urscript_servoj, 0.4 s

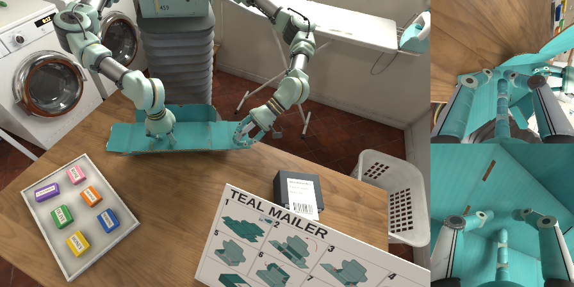R joints 87 16 -103 65 -105 93 109, 568 -80 839, -14 8 -99, 1 100 8, 34, tips 0 -24 146, 22 13 146, -22 13 146. L joints 74 41 -86 69 -72 58 -60, 635 164 866, 22 -71 -67, 51 -50 70, 6, tips 0 11 147, 9 -6 147, -9 -5 147. Torso joints 337. Base. Camera 1059 -15 1466, -57 13 -81, 16 99 5
servoj([1.5239, 0.2720, -1.7970, 1.1346, -1.8337, 1.6299, 1.9084]) # right
rq_move(194) # right
set_thumb([0.000, -0.024, 0.146]) # right
set_index([0.022, 0.013, 0.146]) # right
set_middle([-0.022, 0.013, 0.146]) # right
servoj([1.2930, 0.7134, -1.5033, 1.1995, -1.2540, 1.0152, -1.0495]) # left
rq_move(245) # left
set_thumb([0.000, 0.011, 0.147]) # left
set_index([0.009, -0.006, 0.147]) # left
set_middle([-0.009, -0.005, 0.147]) # left
set_torso([0.337])
set_base([0.000, 0.000, 0.0000])

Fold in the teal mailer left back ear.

servoj([1.5036, 0.2671, -1.8008, 1.1162, -1.8283, 1.6244, 1.8902]) # right
rq_move(175) # right
set_thumb([0.000, -0.034, 0.149]) # right
set_middle([-0.025, 0.021, 0.148]) # right
servoj([1.3015, 0.7002, -1.5095, 1.1694, -1.2566, 1.0299, -1.0439]) # left
set_index([0.010, -0.005, 0.146]) # left
set_middle([-0.010, -0.006, 0.146]) # left
set_base([0.000, 0.000, 0.0003])
